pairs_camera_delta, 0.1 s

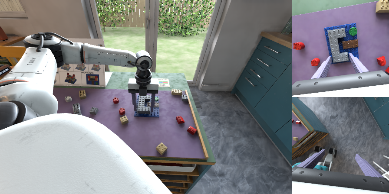R 396 177 34, 0 75 66, 67 49 -56, 128. L -11 58 641, 0 75 66, 100 3 -4, 73. Base. Head 48 41. Camera 503, 0 -75 -66

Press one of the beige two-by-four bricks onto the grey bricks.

R: position x=+0 y=+0 z=+0 | L: position x=+4 y=-19 z=-13 rotation rx=+0.5 ry=+0.0 rz=+0.0 | head pan=-0.1 tilt=+0.0
